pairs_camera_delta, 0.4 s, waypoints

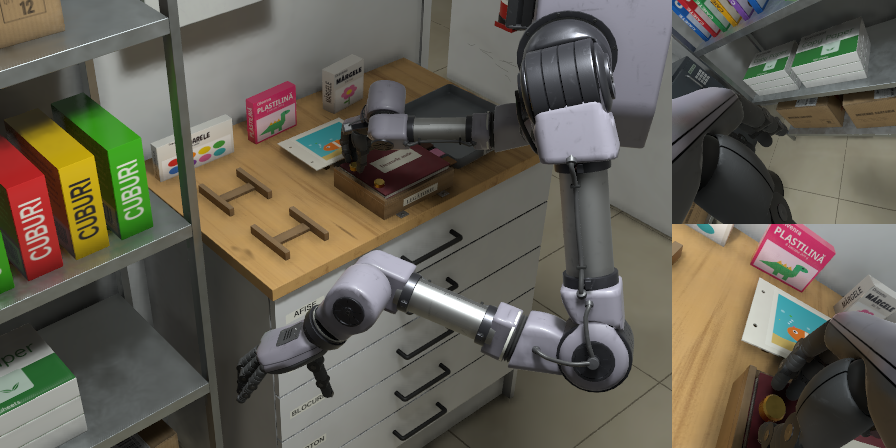R 42 -134 2144, 0 81 59, -41 -54 74, 29, tips 15 25 124, 22 69 125, 5 69 125, -11 40 66, -27 37 59. L -71 237 1467, 0 81 59, 98 11 -15, 96, tips 15 12 123, 26 -105 124, 5 -106 125, -16 -106 122, -40 -102 103. Base. Camera 1239, 0 -81 -59

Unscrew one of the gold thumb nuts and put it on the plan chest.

R: position x=-1 y=+0 z=+0 rotation rx=+0.5 ry=+42.0 rz=+30.2 thumb thumb_x=+0 thumb_y=+0 thumb_z=+0 index index_x=+0 index_y=+0 index_z=+0 middle middle_x=+0 middle_y=+0 middle_z=+0 ring ring_x=+0 ring_y=+0 ring_z=+0 little little_x=+0 little_y=+0 little_z=+0 | L: position x=+0 y=+0 z=+0 rotation rx=+0.1 ry=+0.0 rz=+0.0 | base forward=+0 left=+0 turn_left=+0.0
